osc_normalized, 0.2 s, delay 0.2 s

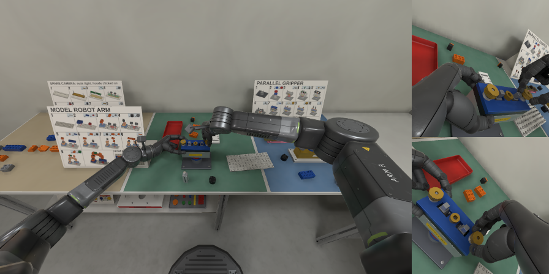R 526 -8 992, 0 0 -100, 96 27 0, 19, tips 14 28 126, 24 61 127, 6 63 126, -10 40 66, -21 39 59. L 527 105 954, -1 -94 -34, -100 1 0, 53, tips 15 -13 124, 24 -81 125, 6 -81 125, -10 -43 56, -22 -42 51. Base. Head 0 45. Camera 75 1 1472, 71 0 -71, 0 -100 0

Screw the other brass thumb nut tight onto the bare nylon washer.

[0.005, -0.001, -0.001, -0.008, 0.003, -0.584, 0.97, 0.001, 0.040, -0.015, 0.000, -0.018, -0.007, -0.006, -0.014, -0.007, 0.000, 0.000, -0.006, 0.006, 0.000, -0.008, 0.000, 0.002, 0.000, 0.000, 0.000, 0.000, 0.21, 0.000, 0.000, 0.000, 0.000, 0.000, 0.000, 0.000, 0.000, 0.000, 0.000, 0.000, 0.000, 0.000, 0.000, 0.000, 0.000, 0.000, 0.000, 0.000, 0.000]
